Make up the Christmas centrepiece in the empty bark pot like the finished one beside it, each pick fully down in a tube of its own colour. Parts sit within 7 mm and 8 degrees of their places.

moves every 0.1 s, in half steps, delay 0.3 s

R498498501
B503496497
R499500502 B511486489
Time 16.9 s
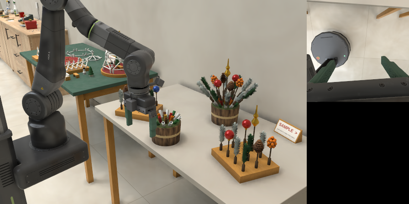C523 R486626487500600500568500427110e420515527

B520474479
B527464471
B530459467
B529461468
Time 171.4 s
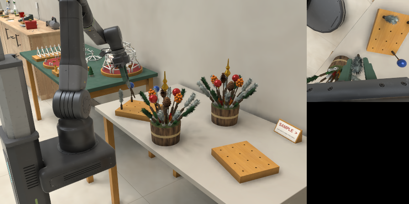C523 R463626619525596492515504599025e421512553

R530526415493494481500
R539540433494494485500
R534542459495496489500
R526536480498498492500
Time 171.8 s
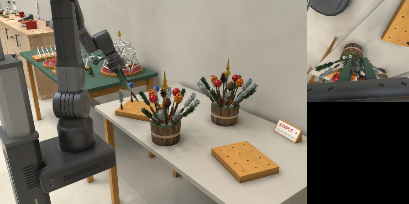C523 R465625599540591490510507599025e419510541

R513520494
hold
hold
hold
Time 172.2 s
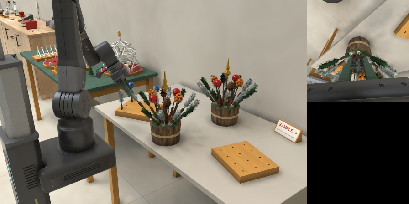C523 R472634589549587488507510599025e421511546

hold
R502500499
R502500501
R502500501
hold
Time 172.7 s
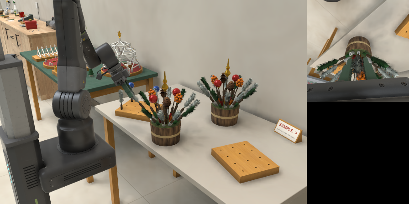C523 R472634589549586488507510599025e421511546

hold
R512512497
R521526494501500502500
R524528495
R522526496
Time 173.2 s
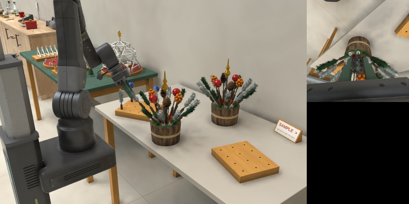C523 R472634589549586488507510599025e421511547

R521526494
R521524494
R513514496
hold
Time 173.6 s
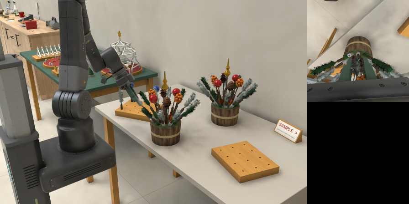C523 R478641588548587488507510599025e426513555

hold
R502502499500500500523
hold
hold
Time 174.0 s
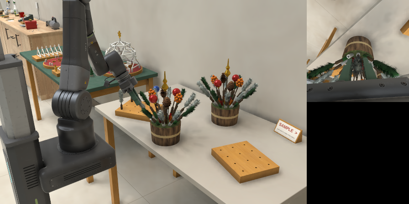C523 R480644588548587488507510599025e428513557

hold
R499500498
hold
hold
hold
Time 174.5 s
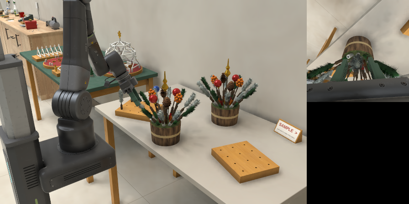C523 R480644588548587488507510599048e428514558

R484478503
R465458510
R450448529500498508500
R445452549499494519491
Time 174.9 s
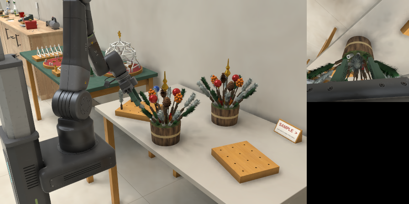C523 R480644588548587488507510599048e428513558

R448466573500492527500
R455482590501492533500
R461494597502492535500
R466500593502490535500
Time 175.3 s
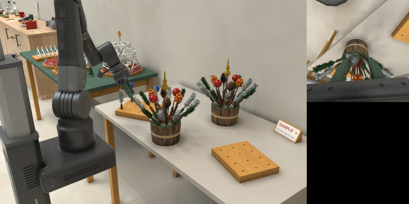C523 R470634594543590489504510599048e421511547

R472504589501490533500
R474506589501492533500
R474510589502492535500
R475512588502490535500
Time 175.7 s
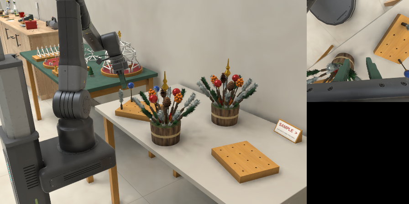C523 R461632614519598492495509599039e423513556

R476516590502490535500
R476522590503492532500
R479532585503494530500
R482540574501494527500
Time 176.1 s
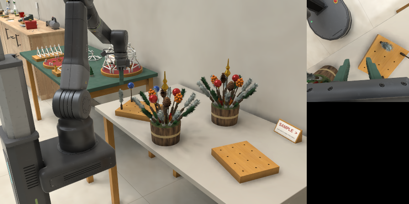C523 R455634635494600492486507599039e427519573

R487542548501496518500
R493536521501498510500
R497518503
R499504498502500501500
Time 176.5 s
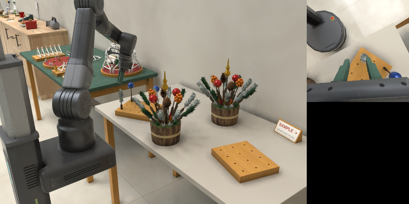C523 R450641654471595492479502598039e433530591

hold
hold
hold
hold
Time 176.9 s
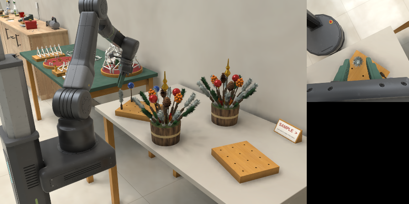C523 R449646657467594492478500597039e435533596

R499498496
hold
R499496496
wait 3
R499534498
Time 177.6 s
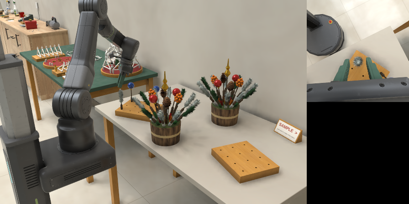C523 R449646657467594493478500598039e435533595

R499566498500498500500
R501568496
R501550496500500500486
R499530498
R499514498
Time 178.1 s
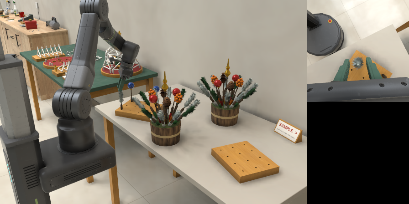C523 R449655657467594492477500597039e437538601

R499504498
hold
hold
hold
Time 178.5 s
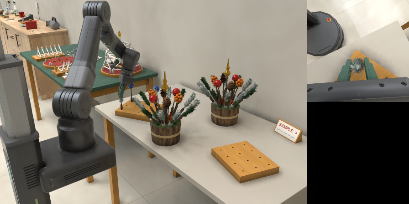C523 R449661657467594492477500597028e437540603

hold
R499476496500500500497
R498448492499498498500
R491428476500492494500
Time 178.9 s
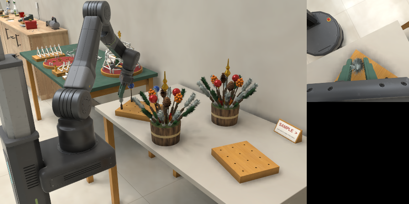C523 R449661657467594492477500597026e437540603

R482426453499486490500
R478436431498480486500
R480450414496478485500
R482460407495476483500
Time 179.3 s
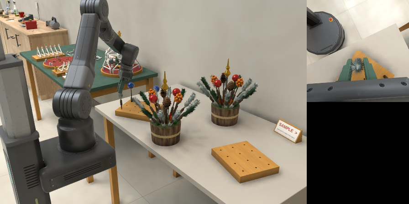C523 R448650653470595490473501596025e433531594

R487464406496472480500
R492470407496472480500
R496474407494472481500
R504478412494472481500
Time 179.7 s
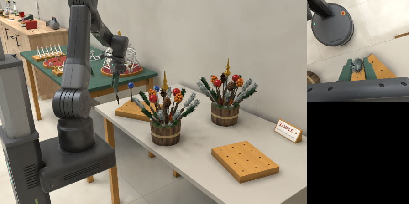C523 R444640638482597485460507591025e427523581

R508480412496472480500
R512482411496472480500
R516484412496474480500
R523488414494474481500
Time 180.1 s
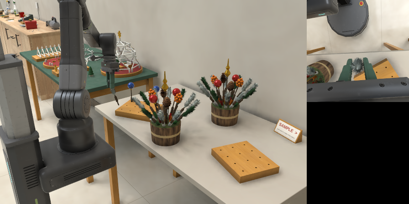C523 R444634615504598480441518578025e420513559

R531490414494472481500
R538492414496472480500
R547492416496474480500
R556496419496474480500
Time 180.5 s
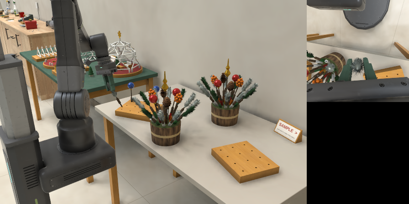C523 R447631598520596480431529566025e418511546

R563502424496474480500
R570508434495478483500
R571514448496482485500
R556518471499486490500
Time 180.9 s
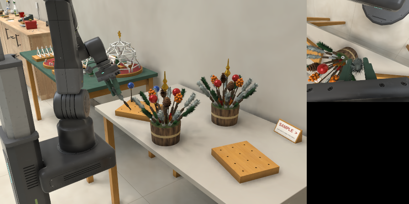C523 R457630580538591484423541549025e418509529

R538520489500492494500
R520514496499496496500
hold
hold
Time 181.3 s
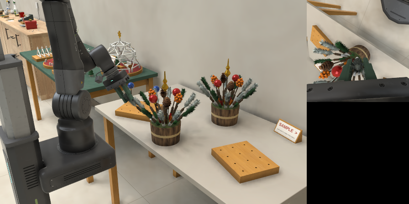C523 R471632568550586488422550537025e417509526

hold
hold
R501500502
R501500504
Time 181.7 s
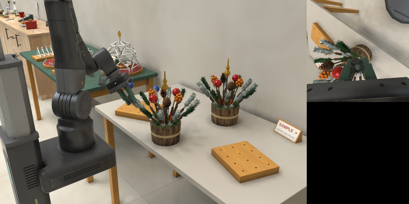C523 R474634568551585489422552535025e418509530

hold
hold
hold
R511514503
R523528506
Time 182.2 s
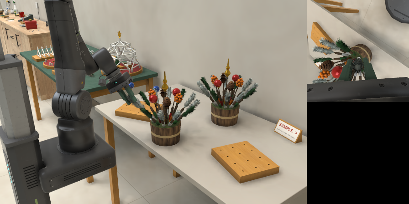C523 R474634568551585489422552535025e418509530

R523530508
R521526507
R521526507
R521524507
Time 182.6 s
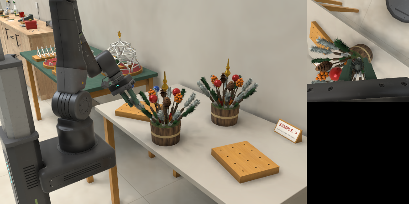C523 R477638569551585489422552535025e421510537

R514514504
R504504501500500500500
hold
hold
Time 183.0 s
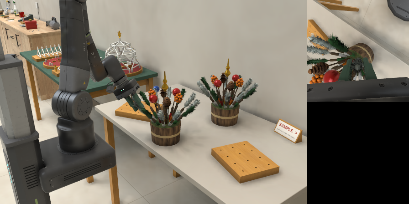C523 R481643571551585489422552535025e428511547

R502502499500500500523
hold
hold
hold
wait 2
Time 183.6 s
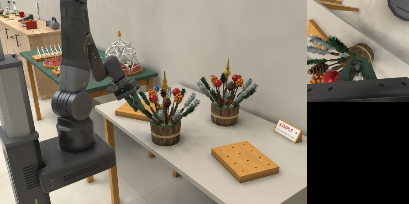C523 R481644571552585489422552535033e428511548

hold
hold
R484478494
R468456489
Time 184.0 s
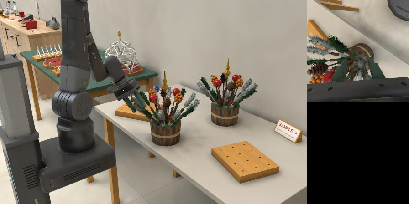C523 R482644571551585488422552535048e429512548

R453438482
R446428480
R444422479
R444420479
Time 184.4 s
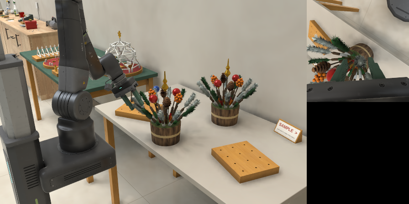C523 R477637569552585489422552535048e419509533

R446418478
R448418479
R453418480
R458422483
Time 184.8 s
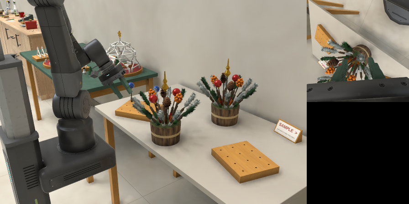C523 R466622565552585489422552535048e415512506

R467438487
R479458492
R491478496
R498492501
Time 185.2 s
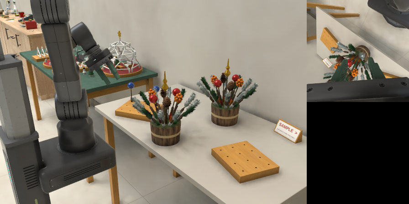C523 R455604560551585489422552535048e428521482

hold
hold
hold
hold
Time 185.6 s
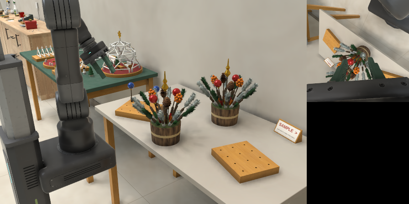C523 R452598559551585489422552535048e434524479

hold
hold
hold
hold
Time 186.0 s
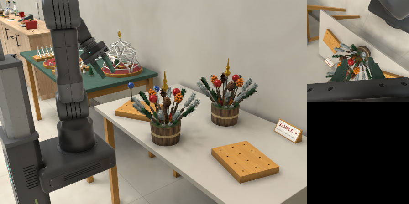C523 R452598559551585489422552535048e434524479

hold
hold
hold
hold
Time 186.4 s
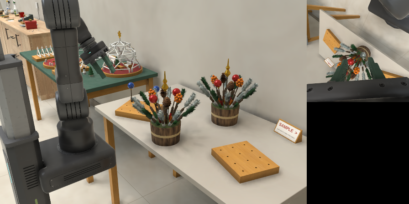C523 R452598559551585489422552535048e434524479

done
